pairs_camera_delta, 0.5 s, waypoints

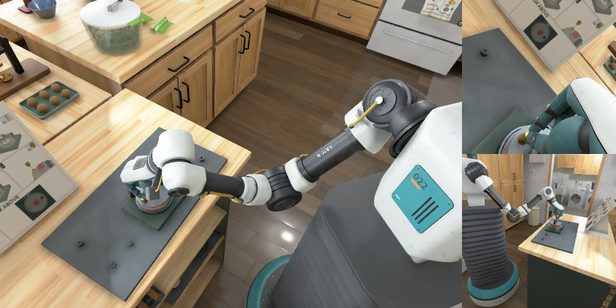R -232 105 794, -6 63 77, -98 -19 8, 0, tips 16 42 124, 17 53 126, 7 44 68, -10 41 61, -21 40 55. Camera 798, 6 -63 -77

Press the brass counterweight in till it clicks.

position x=+1 y=+10 z=+14 rotation rx=+0.0 ry=+0.2 rz=-0.2 thumb thumb_x=+1 thumb_y=+7 thumb_z=-2 index index_x=+1 index_y=-8 index_z=-2 middle middle_x=+0 middle_y=+0 middle_z=+0 ring ring_x=+0 ring_y=+0 ring_z=+0 little little_x=+0 little_y=+0 little_z=+0
